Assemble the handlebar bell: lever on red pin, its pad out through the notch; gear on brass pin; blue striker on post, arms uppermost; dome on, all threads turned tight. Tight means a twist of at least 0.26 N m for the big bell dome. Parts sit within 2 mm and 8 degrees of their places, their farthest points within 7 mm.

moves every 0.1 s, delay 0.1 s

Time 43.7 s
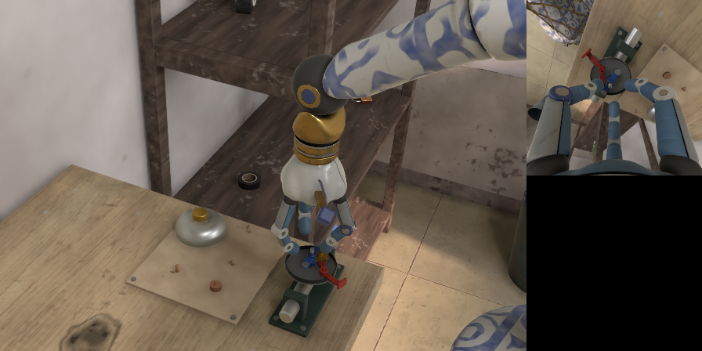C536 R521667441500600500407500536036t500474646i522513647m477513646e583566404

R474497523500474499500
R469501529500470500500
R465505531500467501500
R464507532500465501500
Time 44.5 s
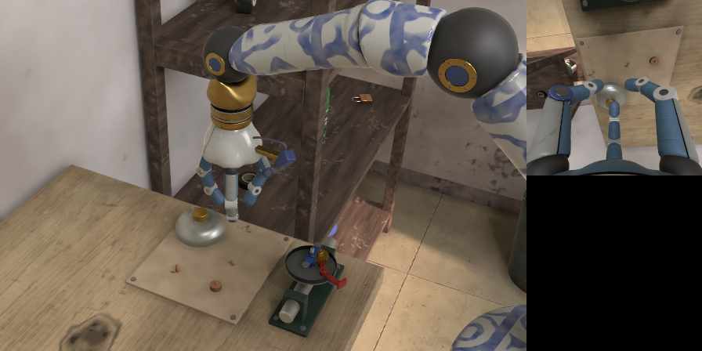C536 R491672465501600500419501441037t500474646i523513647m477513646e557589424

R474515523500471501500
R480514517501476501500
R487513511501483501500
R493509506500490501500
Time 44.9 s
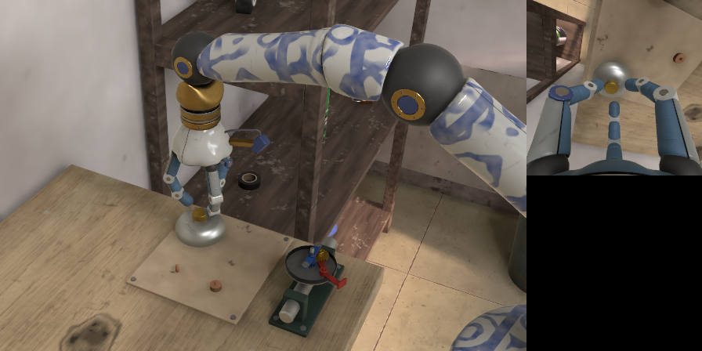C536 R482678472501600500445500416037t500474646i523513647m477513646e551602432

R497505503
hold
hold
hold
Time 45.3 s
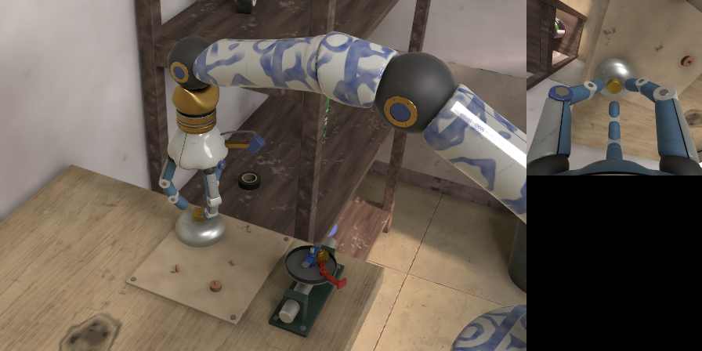C536 R481679473500600500448500414037t500474646i523513647m477513646e550604433

hold
R500502499
R500504499
R500505500
R500505500
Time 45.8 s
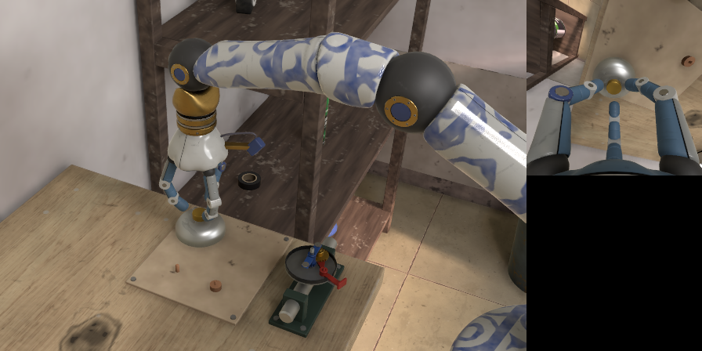C536 R481680473500600500448500414037t500474646i523513647m477513646e550604433

R500504500
R500504500
R500505500
R500505500
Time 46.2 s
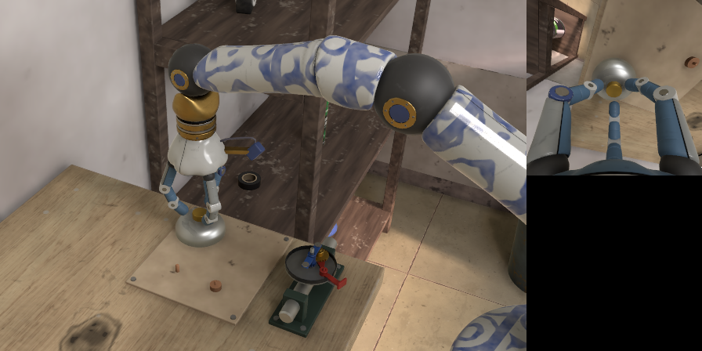C536 R481683473500600500448500414037t500474646i523513647m477513646e550604433

hold
hold
hold
Rt500505500i495498500m504498500
Rm508495500
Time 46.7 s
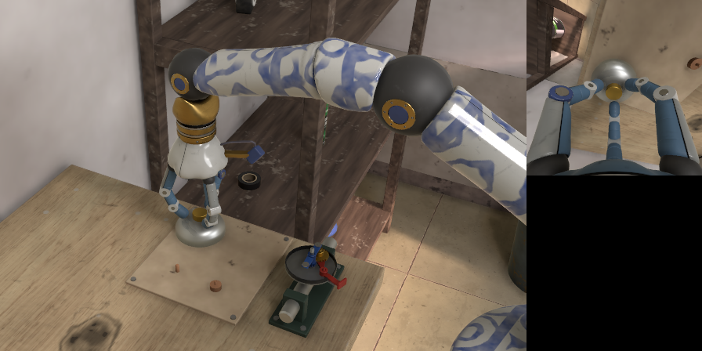C536 R481684473500600500448500414035t500475646i522513647m478513646e550605433

Rm503498500
Rt500505500i496497500m504498500
Rt500501500i499499500m501500500
Rt500504498i494496497m507496497
Rt500510495i486492493m514491493
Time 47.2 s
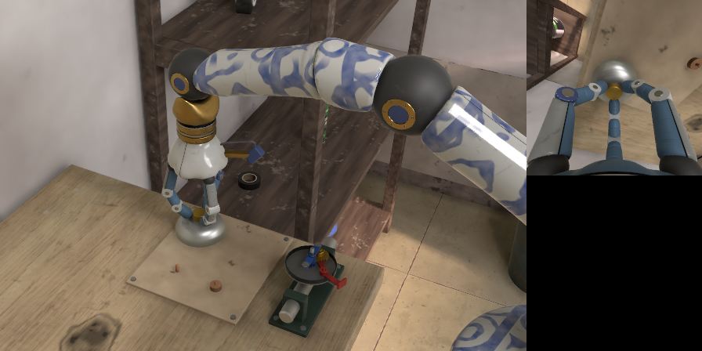C536 R481684473500600500448500414022t500481646i516509646m484509646e550605433

Rt500512495i485491492m516491492
Rm514492493
Ri487493493
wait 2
R500494500
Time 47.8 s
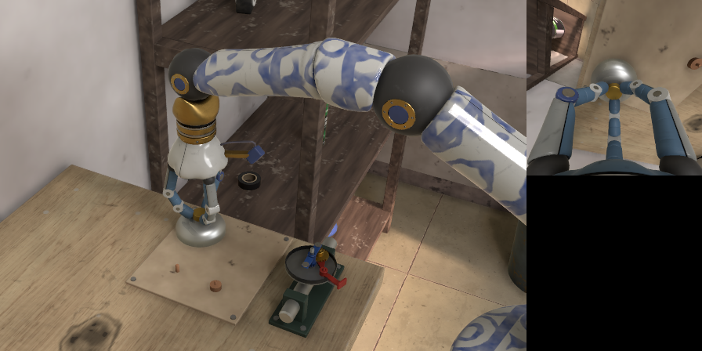C536 R481684473500600500448500414020t500482646i515509645m485509646e550605433

R501488499500499500500
R502484498500498500500
R504481496500496500500
R511479491500488500500t500512494i485491492m516490491
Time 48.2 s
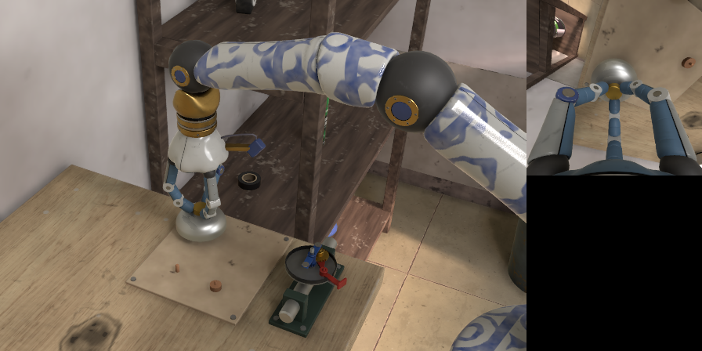C536 R482679472500600500450500413020t500482646i515509645m485509646e551601432

R518477484500480500500t500514493i483490490m518489489
R525475478500475500500t500516492i481489489m519488488e523461482
R530475474500470500500
R533477470499467499500
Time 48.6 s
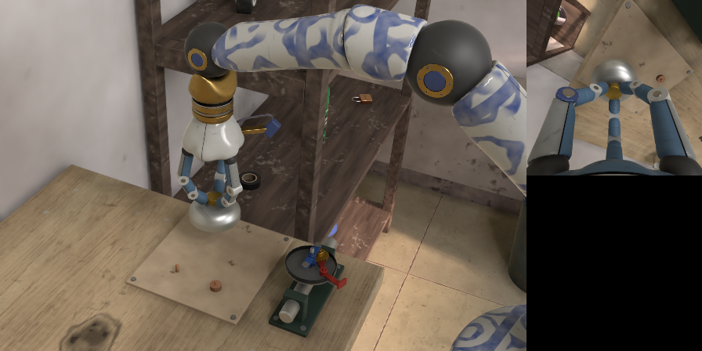C536 R490669465499600500480500402019t500482646i515509645m485509646e562584425

R535479470499465499500
R535482470500463499500
R536484469500463499500
R535487469499464499500
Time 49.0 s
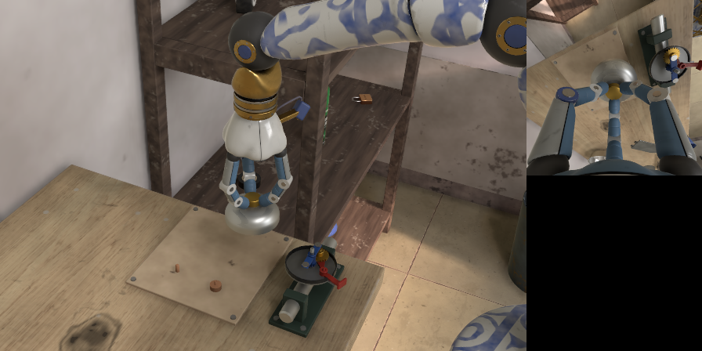C536 R506660453499600501534501406019t500482646i515509645m485509646e579570418

R534490470499466499500
R529495475499470499500
R523501480499474499500
R514506487499481499500
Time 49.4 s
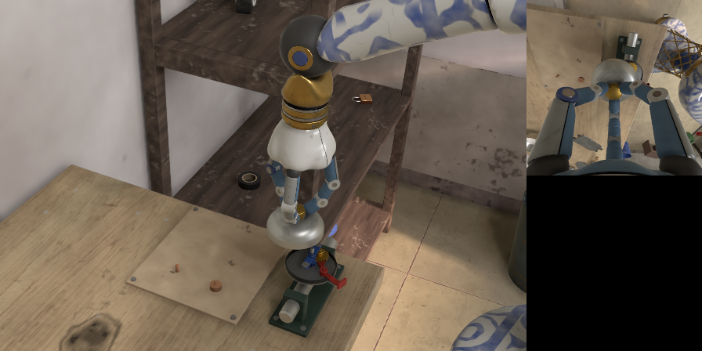C536 R521657441499600500574501433019t500482646i515509645m485509646e592564412

R508508493500488499500
R503505498
R501502499499499500500
R500500500499500500500
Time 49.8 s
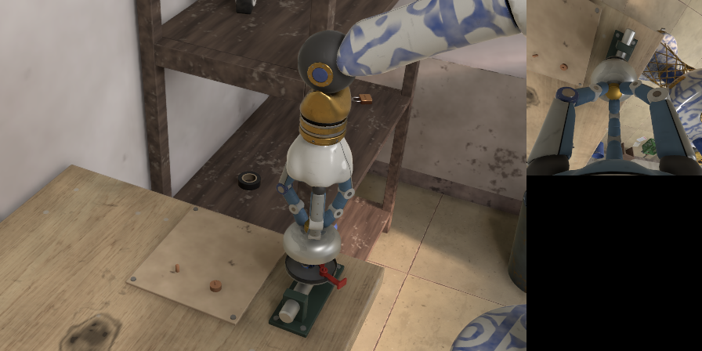C536 R524660439500600500583500445019t500482646i515509645m485509646e593563411

hold
hold
hold
R501503499
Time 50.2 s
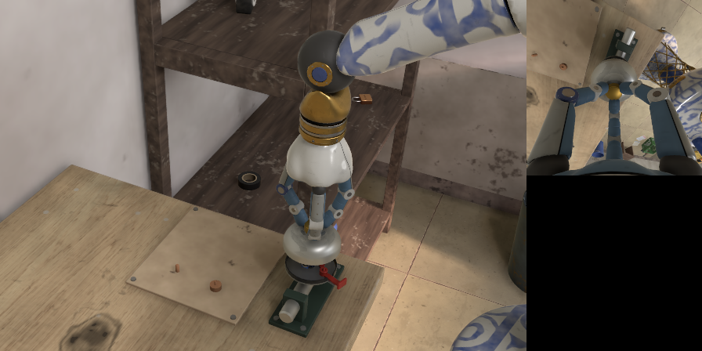C536 R524660439500600500583500445019t500482646i515509645m485509646e593563412

R501508499
R501509499
R501509499
R501508500
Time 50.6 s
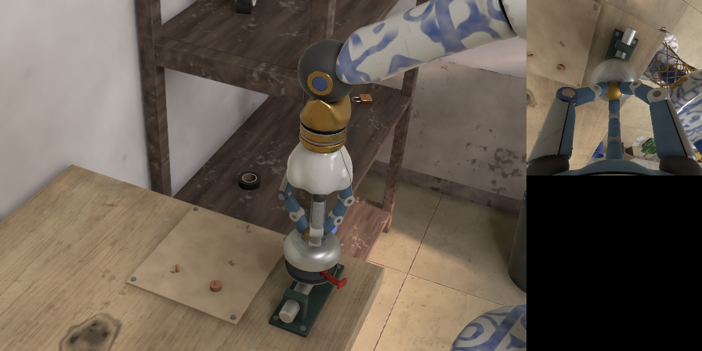C536 R525664438500600500583500445019t500482646i515509645m485509646e592564412

R500507500
R500506500
R500505500
hold
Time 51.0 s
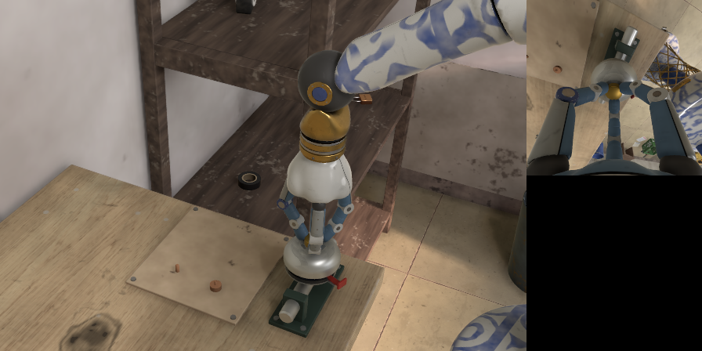C536 R524667438500600500583500445019t500482646i515509645m485509645e591564413

hold
R500500500500513500500
R500500500500528500500
R500500500501541500500
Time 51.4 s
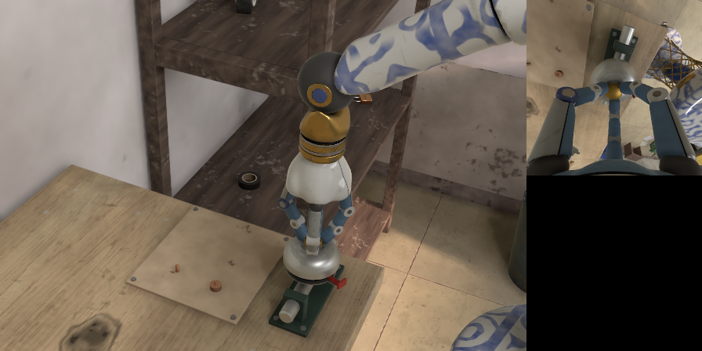C536 R524667438500600500570500429019t500482646i515508645m485509645e591564413

R500500500501549500500
R500500500500552500500
R501500500500553500500
R501500500500554500500
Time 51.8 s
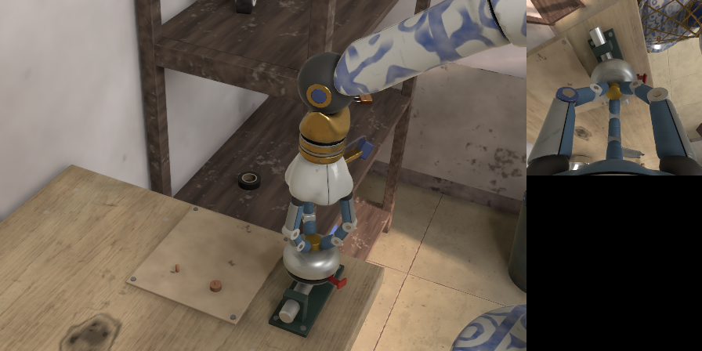C536 R524667438500600500501500400019t500482646i515508645m485509645e590564411

R501500500500554500500
R501500500500553500500
R501500500500553500500
R501500500500553500500
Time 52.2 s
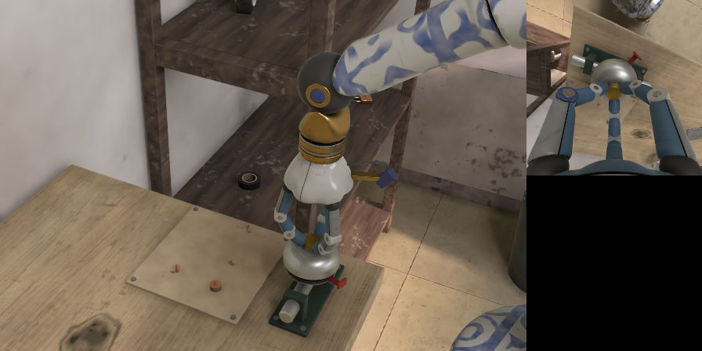C536 R524667438500600500428500431019t500482646i515509645m485509645e589564409

R501500500500554500500e496501493
R501500499500554500500
R501500499500553500500
R501500499500553500500i483488489m519487488
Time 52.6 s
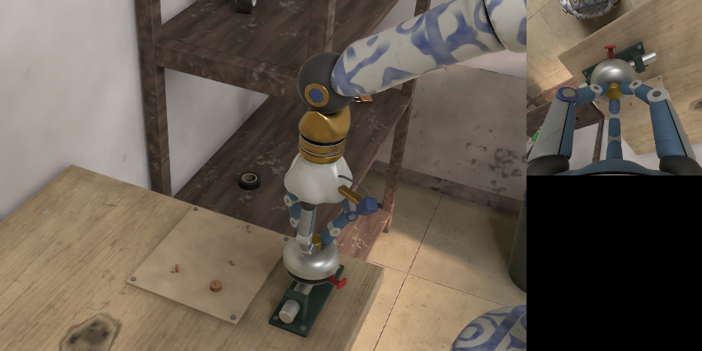C536 R524667439500600500400500505019t500482645i515509645m485509646e588564407

R501500499500553500500
R501500499500553500500
R501500499500554500500
R501500499500554500500
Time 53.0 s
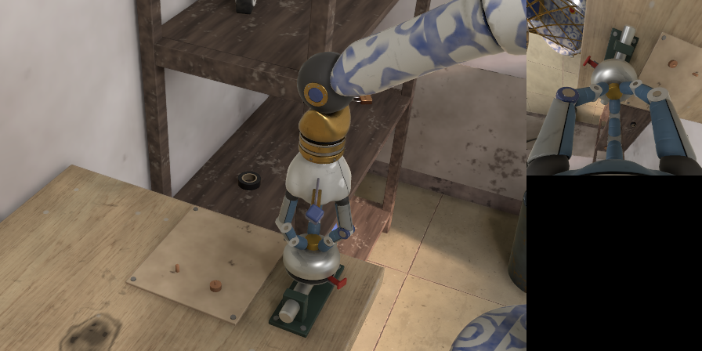C536 R524667439500600500435500576019t500482645i515508645m485509646e587565405

R501500499500553500500
R501500499500553500500
R500500499500553500500
R500500499500553500500
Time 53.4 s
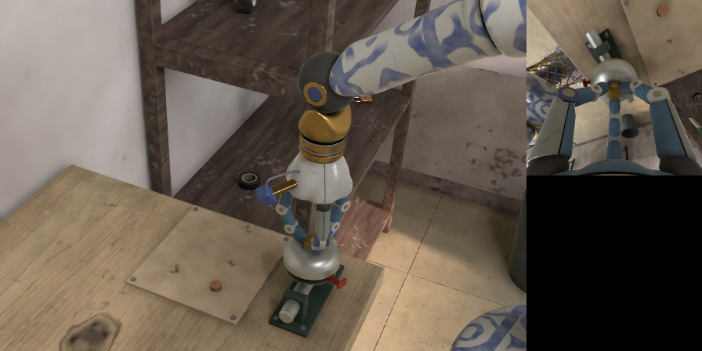C536 R524667439500600500510500599019t500482645i516508645m486509645e586565404

R500500499500554500500
R500500499501554500500e496501491
R500500499501553500500
R500500499500553500500i481490489m518486488
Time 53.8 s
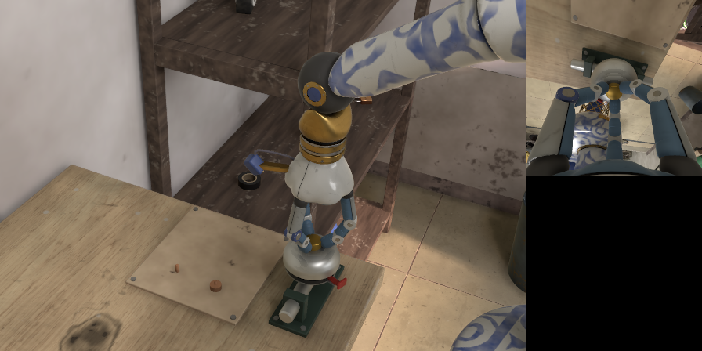C536 R524667438500600500579500561019t500482645i516508646m486509645e585565401

R500499499500553500500
R500499499500553500500
R500500499500552500500
R500500500500545500500
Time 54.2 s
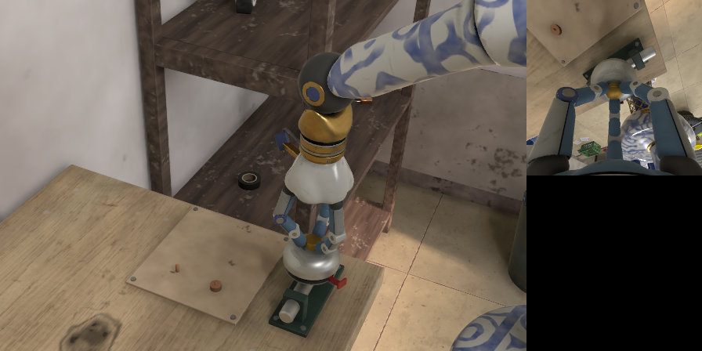C536 R524667438499600500599500485019t500482646i516508646m486509645e584566398

R500499500500534500500
R500499500500519500500
hold
hold
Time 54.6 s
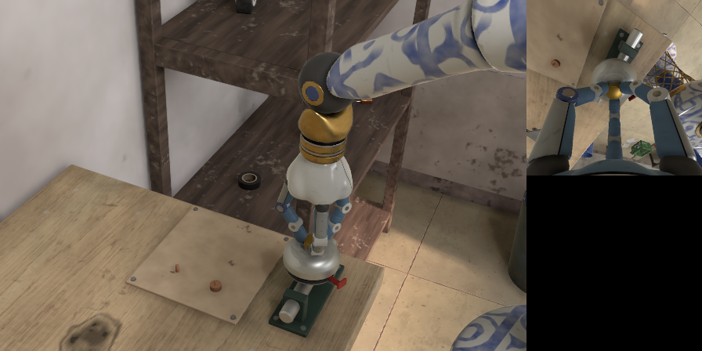C536 R524667438499600500589500454019t500482646i515508646m486509645e583566397

Rt500512494i486492492m513489491
R500500500500498499500t500504499i495497498m505496498
R500500500500494499500t500499500i501500500m499500500
R500500500500489500500t500499500i501501500m499501500
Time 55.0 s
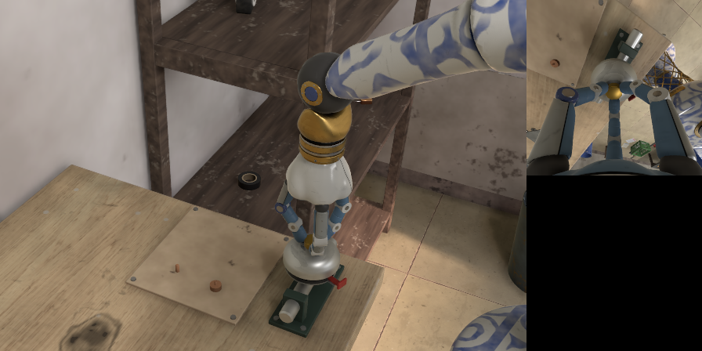C536 R524667438500600500591500458021t500481646i516509646m485509646e583566397

R500500500500477500500t500498500i502501500m499501500
R500500499500465500500t500498500m499501500
R500500500500455500500t500494500i506502500m495504500
R501500500499448500500t500489500i511506500m489506500
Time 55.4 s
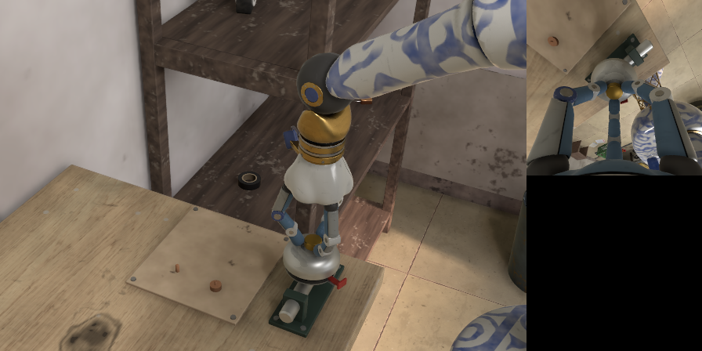C536 R524667438500600500600500506027t500478646i519511646m482511646e584566399

R500500500499444500500t500484500i515508500m485508500
R500500500500444500500t500482500i516510500m483509500
R500499500500444500500t500481500i516510500m483510500
R500499500499444500500i512508500m487508500
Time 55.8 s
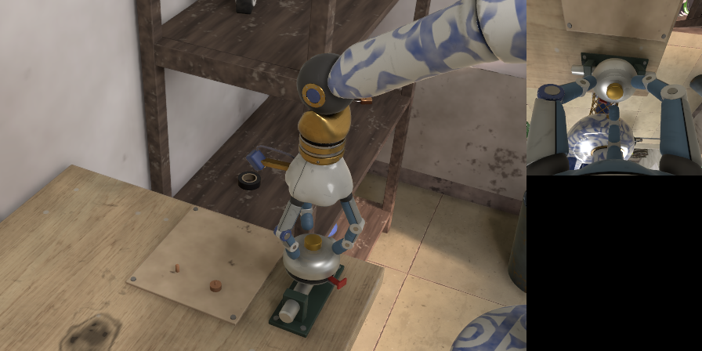C536 R524667438500600500561500579068t500457646i536521646m464520646e586565402

R500500501499444500500t500492500
R500500501500444500500i504502500
R500500500500444500500
R500500500499444500500
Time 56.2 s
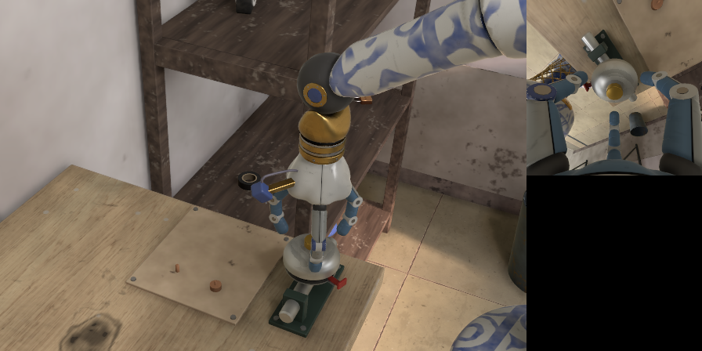C536 R524667438500600500480500598085t500449646i544525646m457525646e587565405

R500500500499444500500
R500500500500444500500
R501500500500444500500
R500500500500444500500
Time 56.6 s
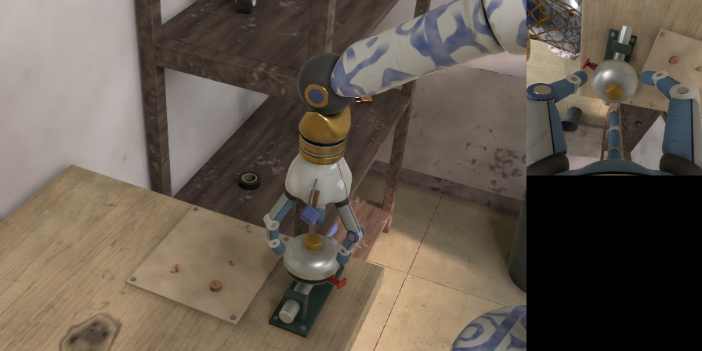C536 R524667438500600500413500549085t500449646i544525646m457525646e588564407

R500500500500444499500e499500501
R500501500500444499500
R500502500499444500500
R501503500499444500500
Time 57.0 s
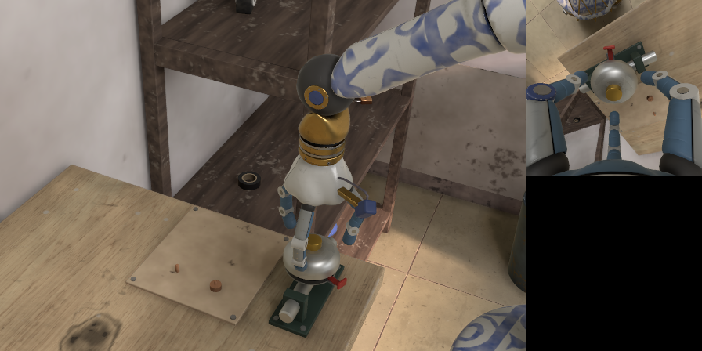C536 R524668438500600500406500466085t500449646i544525646m457525646e588564408

R500504500500444500500
R500505500500444500500
R500506500500444500500
R500506500500444500500
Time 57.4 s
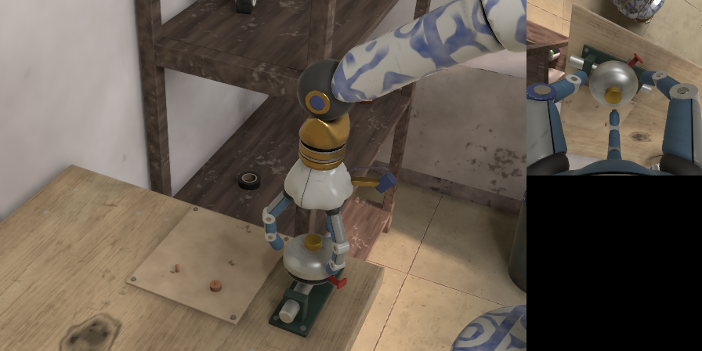C536 R524670438500600500464500407085t500449646i544525646m457525646e588565411

R500506500500444500500
R500506500500444500500
R500505500500444500500
R500504500500446500500
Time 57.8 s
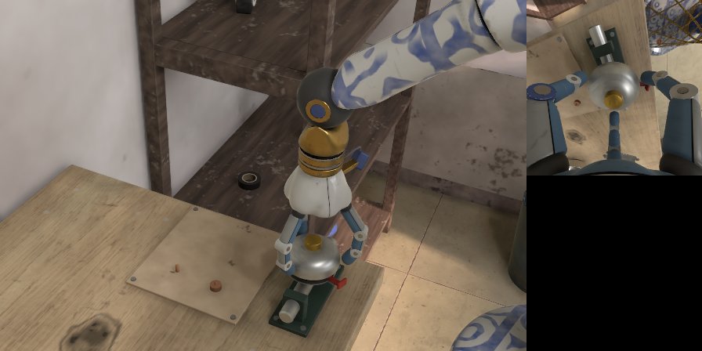C536 R524672438500600500547500412085t500449646i544525646m457525646e588565414

R501502500500454500500
R501501500500464500500
R500501500500480500500
hold
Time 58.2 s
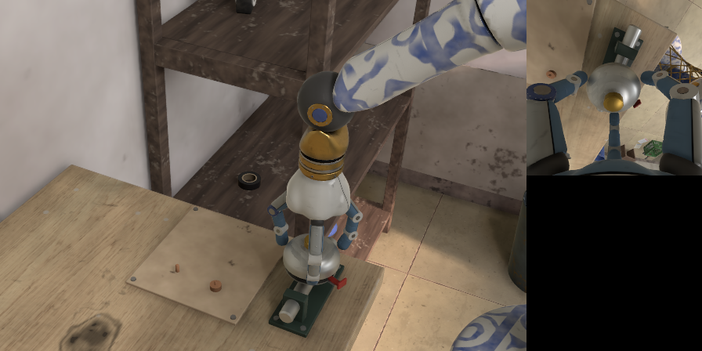C536 R524673438500600500586500448085t500449646i544525646m457525646e589566416

R500500501500499500500
hold
R500499500
Rt500503500i497498500m502498500
Rt500505500i495497500m504497500
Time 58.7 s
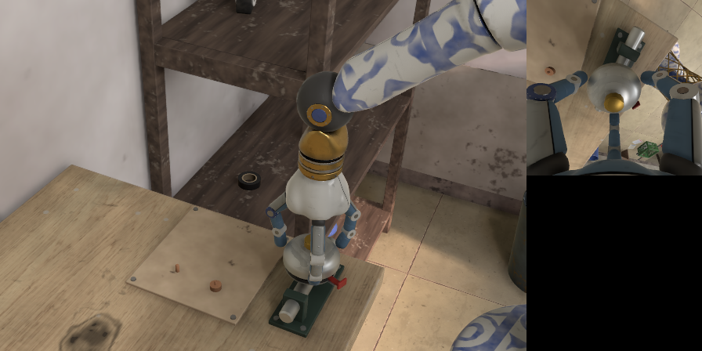C536 R524673438500600500586500449085t500449646i544525646m457525646e589566416

Rt500505500
Rt500505500i496498500m505498500
Rt500501500i499500500m501500500
Rt500505500i493496500m506497500
Rt500509499i488493498m511493498
Rt500512498i484491497m515491497
R500501500500503500500t500509498i489493498m510494498
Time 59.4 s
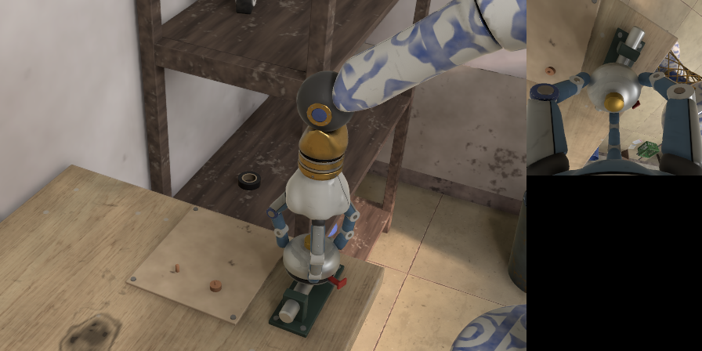C536 R524673438500600500586500449075t500454647i540523646m461522646e589566416

R500501500500514500500t500505499i494496499m506497499
R500501500500527500500
R500501500500540500500
R501500500500549500500
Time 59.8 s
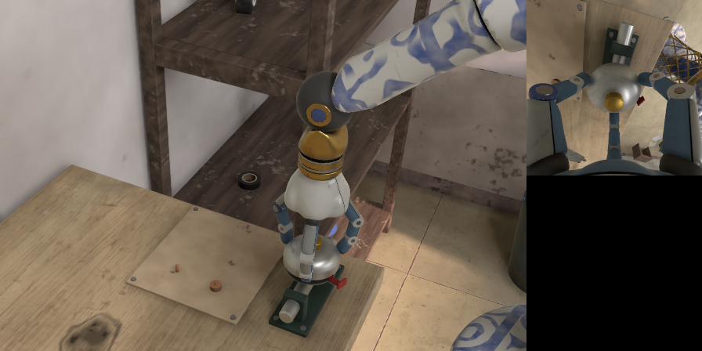C536 R524673438500600500561500421076t500453646i540523646m461523646e588566415

R501500500500553500500e496500492
R500501500500554500500
R500500500500554500500
R501500500500554500500
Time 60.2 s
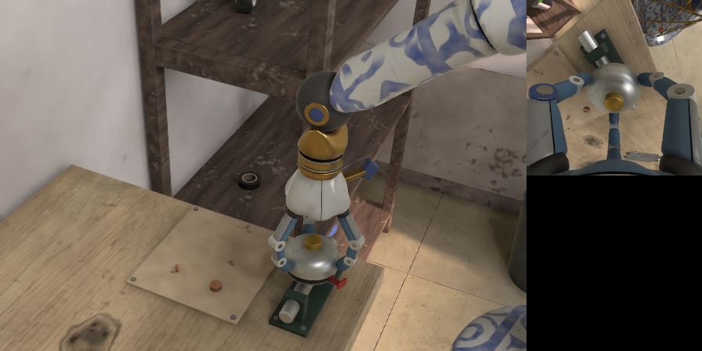C536 R524673438500600500484500401076t500453646i540523646m461522646e587566412

R501500500500553500500
R501500500500553500500
R501500500500553500500
R501500499500553500500
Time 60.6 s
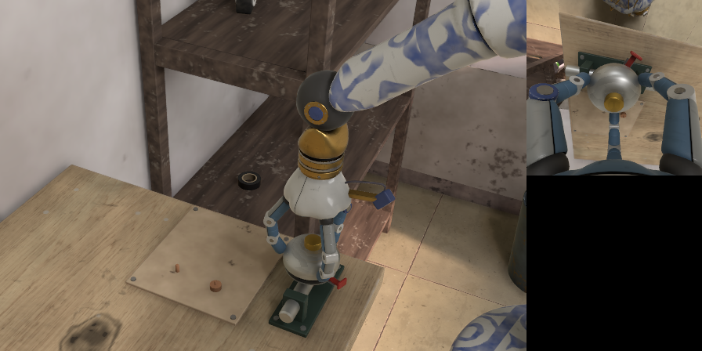C536 R524673438500600500417500444076t500454646i539523646m460523646e586566410

R501500499500553499500
R501500499500553499500
R500500499501554500500i495495500m507495500
R500500499501554500500t500504500
